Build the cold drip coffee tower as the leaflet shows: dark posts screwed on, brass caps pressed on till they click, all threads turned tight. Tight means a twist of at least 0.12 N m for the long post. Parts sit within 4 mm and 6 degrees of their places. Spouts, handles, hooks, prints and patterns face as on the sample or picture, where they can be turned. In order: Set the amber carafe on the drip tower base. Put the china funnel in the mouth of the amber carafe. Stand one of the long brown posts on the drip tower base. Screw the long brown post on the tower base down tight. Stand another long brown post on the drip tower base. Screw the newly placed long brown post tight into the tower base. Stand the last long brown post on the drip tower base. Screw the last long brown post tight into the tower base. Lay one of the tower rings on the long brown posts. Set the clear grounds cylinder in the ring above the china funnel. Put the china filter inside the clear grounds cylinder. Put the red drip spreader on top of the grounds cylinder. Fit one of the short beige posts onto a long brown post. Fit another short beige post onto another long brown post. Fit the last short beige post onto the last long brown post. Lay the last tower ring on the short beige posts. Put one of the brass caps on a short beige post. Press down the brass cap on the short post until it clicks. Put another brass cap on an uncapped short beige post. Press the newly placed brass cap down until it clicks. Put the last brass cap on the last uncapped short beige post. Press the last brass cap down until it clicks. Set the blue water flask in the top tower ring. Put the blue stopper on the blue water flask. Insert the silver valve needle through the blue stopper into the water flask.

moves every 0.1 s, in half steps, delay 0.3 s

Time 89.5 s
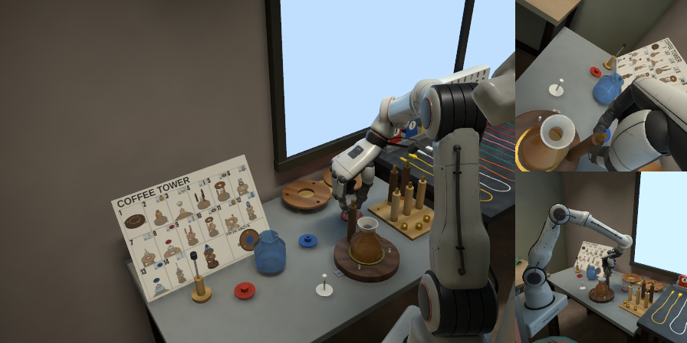C531 R557690513500600499405499469007t519546677i525586678m509563598r486558588l469557579e585585435

Rt499496500i502504500
Rt492499500i507501500
Rt486503500i513497500
Rt484507500i514493500
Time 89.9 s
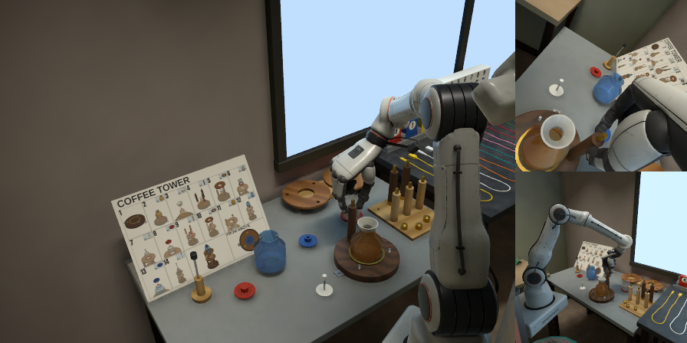C531 R557690513500600499405499469012t521543677i522590678m510563598r486558588l469557579e585585435

Rt490509500i510492500
Rt499511499i501490498
Rt508514498i495487496
Rt512514497i493485495
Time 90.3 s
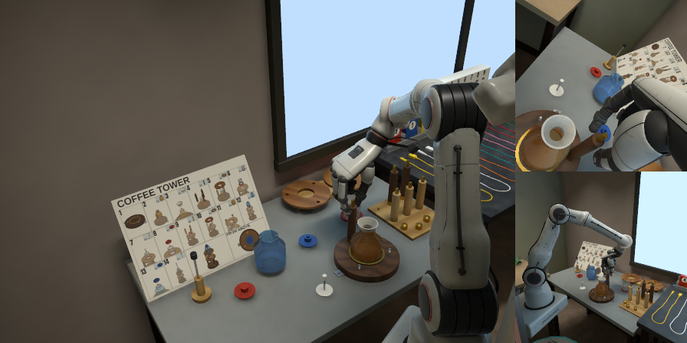C531 R557690513500600499405499469007t505547677i538586679m509563598r486558588l469557579e585585435

Rt513508499i494489497
Rt513508499
Rt513509499i494489496
Rt513510497i494489495
